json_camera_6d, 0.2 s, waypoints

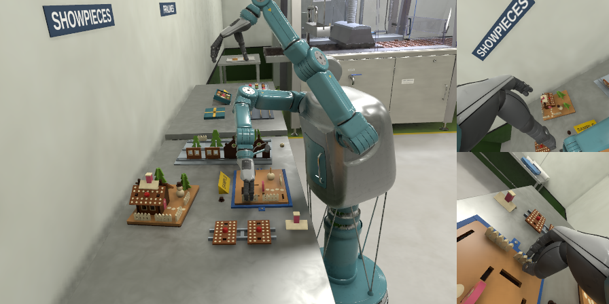R 81 162 1329, 6 92 38, -8 39 -92, 14, tips 15 32 125, 21 61 126, 4 61 125. L 7 -337 1274, 0 93 38, 98 -7 18, 96, tips 15 12 123, 21 -106 124, 4 -106 125. Base. Camera 711, -6 -92 -39
{"right": {"position": [0.081, 0.162, 1.329], "rotation": [0.995, -0.023, -0.100, -0.083, 0.388, -0.918], "gripper": 0.014, "thumb": [0.015, 0.032, 0.125], "index": [0.021, 0.061, 0.126], "middle": [0.004, 0.061, 0.125]}, "left": {"position": [0.007, -0.337, 1.274], "rotation": [-0.195, -0.371, 0.908, 0.981, -0.074, 0.181], "gripper": 0.096, "thumb": [0.015, 0.012, 0.123], "index": [0.021, -0.106, 0.124], "middle": [0.004, -0.106, 0.125]}, "base": [0.000, 0.000, 0.000]}

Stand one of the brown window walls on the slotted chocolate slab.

{"right": {"position": [0.077, 0.141, 1.326], "rotation": [0.995, -0.023, -0.100, -0.083, 0.388, -0.918], "gripper": 0.015, "thumb": [0.015, 0.031, 0.125], "index": [0.021, 0.062, 0.126], "middle": [0.005, 0.062, 0.125]}, "left": {"position": [0.007, -0.337, 1.274], "rotation": [-0.195, -0.371, 0.908, 0.981, -0.074, 0.181], "gripper": 0.096, "thumb": [0.015, 0.012, 0.123], "index": [0.021, -0.106, 0.124], "middle": [0.004, -0.106, 0.125]}, "base": [0.000, 0.000, 0.000]}
